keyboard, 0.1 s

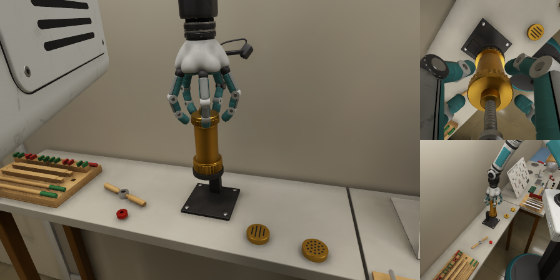R -20 193 546, 0 100 0, -54 0 -84, 70, tips 0 -43 147, 41 -14 147, 25 35 146, -25 35 147, -41 -14 146. Base. Camera 433, -2 42 91, 100 5 0

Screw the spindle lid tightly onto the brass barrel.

-
